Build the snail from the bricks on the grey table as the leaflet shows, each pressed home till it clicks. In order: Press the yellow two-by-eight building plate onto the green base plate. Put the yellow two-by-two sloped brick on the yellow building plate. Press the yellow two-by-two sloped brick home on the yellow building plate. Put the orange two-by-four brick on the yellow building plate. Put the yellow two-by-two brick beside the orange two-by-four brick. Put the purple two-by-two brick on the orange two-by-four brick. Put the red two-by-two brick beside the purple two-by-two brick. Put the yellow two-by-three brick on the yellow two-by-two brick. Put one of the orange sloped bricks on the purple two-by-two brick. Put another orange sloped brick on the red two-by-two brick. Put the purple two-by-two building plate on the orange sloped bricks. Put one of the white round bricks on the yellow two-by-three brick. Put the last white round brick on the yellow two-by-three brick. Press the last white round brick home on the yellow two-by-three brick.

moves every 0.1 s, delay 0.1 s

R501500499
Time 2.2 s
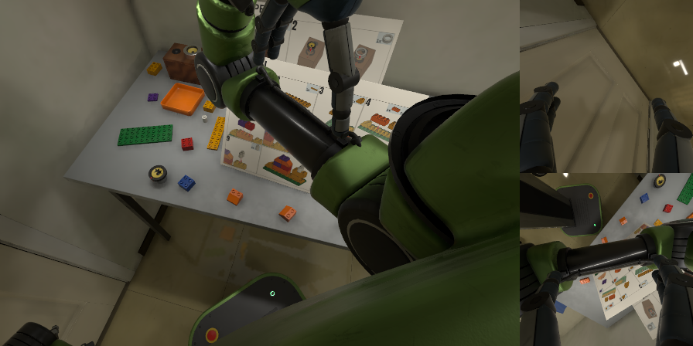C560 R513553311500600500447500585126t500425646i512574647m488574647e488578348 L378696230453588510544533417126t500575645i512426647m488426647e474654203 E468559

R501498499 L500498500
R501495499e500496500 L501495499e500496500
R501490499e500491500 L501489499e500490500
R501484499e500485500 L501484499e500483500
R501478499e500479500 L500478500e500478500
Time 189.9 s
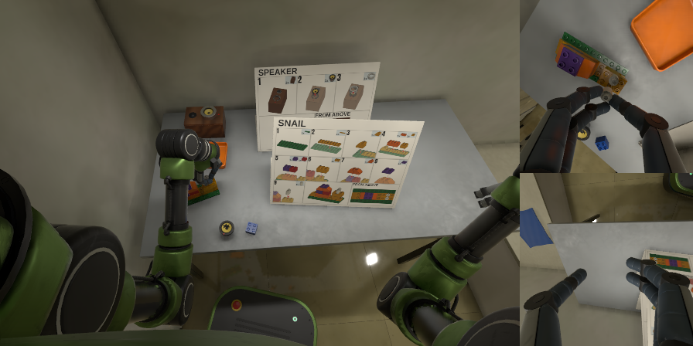C559 R644639316515596521402518489056t500463646i512536647m488536646e580652259 L460677350489599496568511573002t500512644i512487647m488499643e450658262 E512559

hold
L500502499501500499500
L500504497
L500511497
L500516498
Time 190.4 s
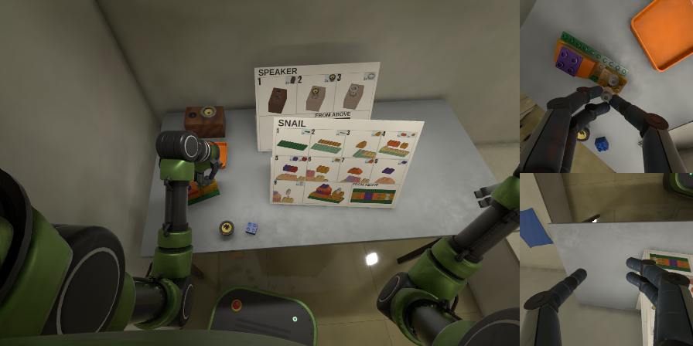C559 R644639316515596521402518489056t500463646i512536647m488536646e580652259 L460679350490599496568510573002t500512644i512487647m488499643e450658261 E512559

L500514499
L500509499
hold
hold
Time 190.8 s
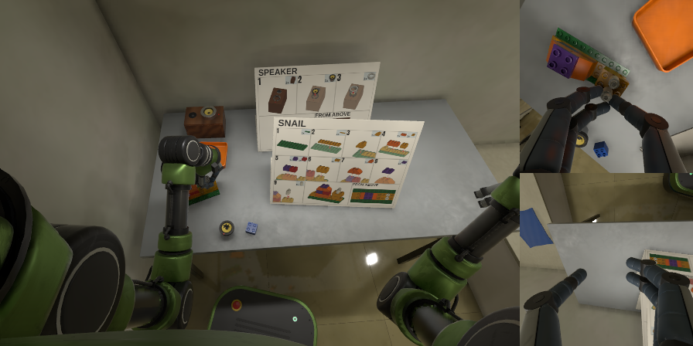C559 R644639316515596521402518489056t500463646i512536647m488536646e580652259 L460682350490599496568510573002t500512644i512487647m488499643e450658259 E512559

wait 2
L499500500500500501500
L499501501500500502500
L499502501
L499503500
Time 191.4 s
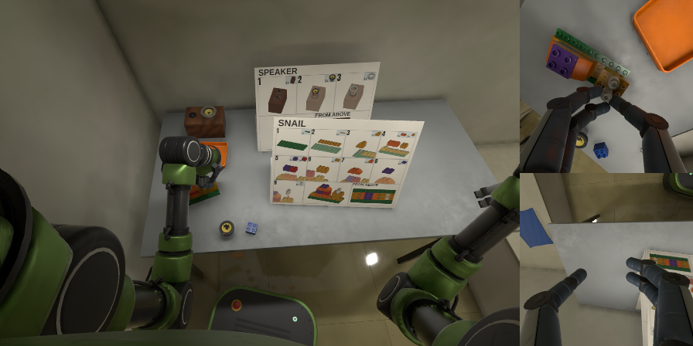C559 R644639316515596521402518489056t500463646i512536647m488536646e580652259 L460683350489599496568510573002t500512644i512487647m488499643e450658259 E512559

hold
L499502499
L499502499
L499502499
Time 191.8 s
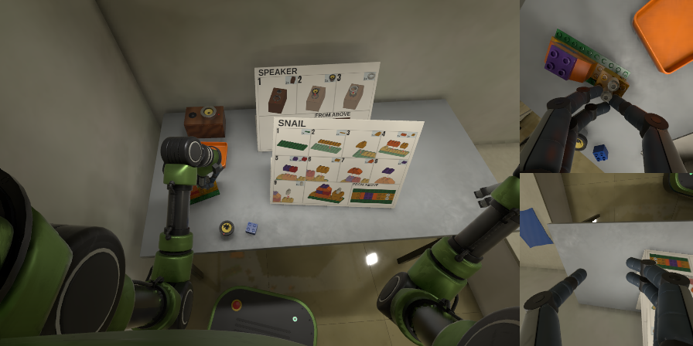C559 R644639316515596521402518489056t500463646i512536647m488536646e580652259 L460684350488599497568511573002t500512644i512487647m488499643e450658259 E512559

hold
L500502499
Lt500494498i500515493
hold
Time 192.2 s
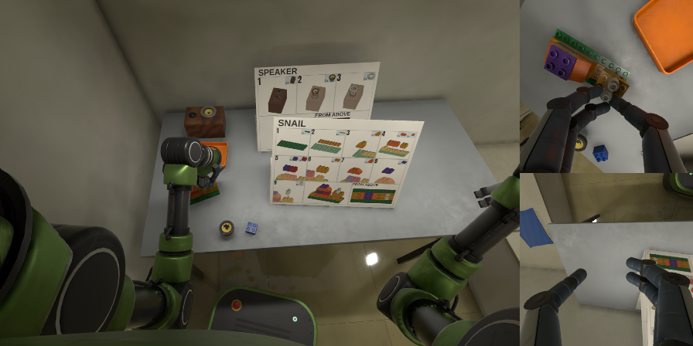C559 R644639316515596521402518489056t500463646i512536647m488536646e580652259 L460684350488599497567511573002t500512644i512487647m488499643e450658259 E512559

hold
L499500499
L499498499
hold
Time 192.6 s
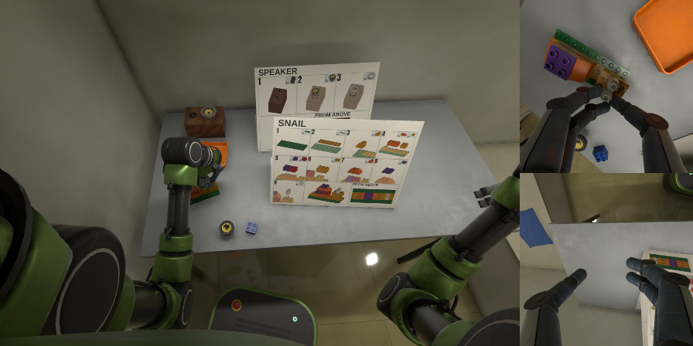C559 R644639316515596521402518489056t500463646i512536647m488536646e580652259 L460684350488599497568511573002t500512644i512487647m488499643e450658259 E512559

hold
hold
L499500499
hold
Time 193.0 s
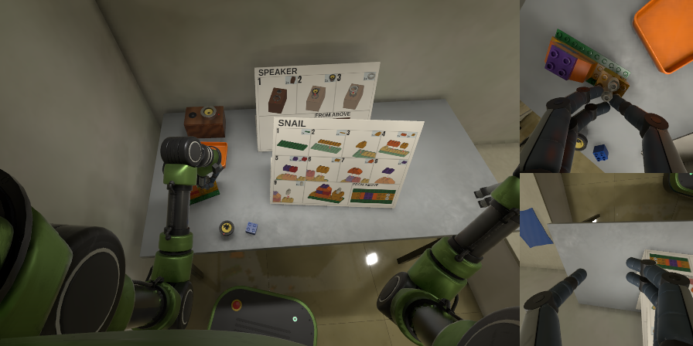C559 R644639316515596521402518489056t500463646i512536647m488536646e580652259 L460683350488599496568511573002t500512645i512488647m488499643e450658259 E512559

L500501499
L500502499
hold
L499502499
hold
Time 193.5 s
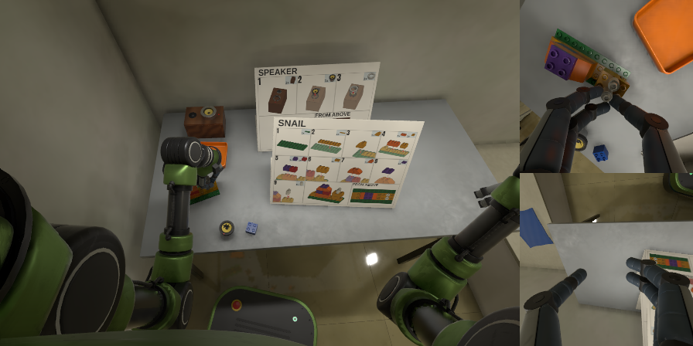C559 R644639316515596521402518489056t500463646i512536647m488536646e580652259 L460684350488599497567511573002t500512645i512488647m488499643e450658259 E512559

hold
L499504499500500499500
L499505499501500498500
L499508499501500497500
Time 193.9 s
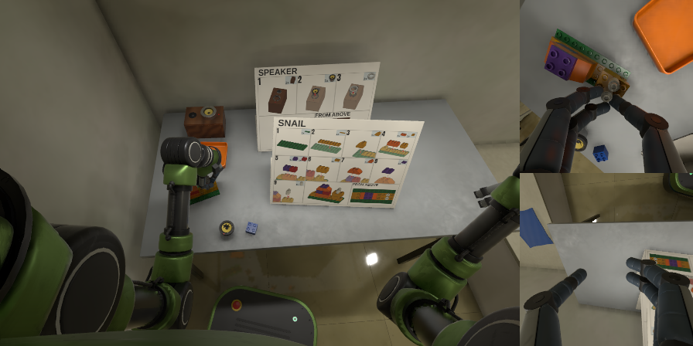C559 R644639317515596521402518489056t500463646i512536647m488536646e580652259 L460684350489599497568510573002t500512644i512487647m488499643e450658259 E512559

L499509499501500496500
L498509499501501495500
L498507499501501494500
L498506499501500495500
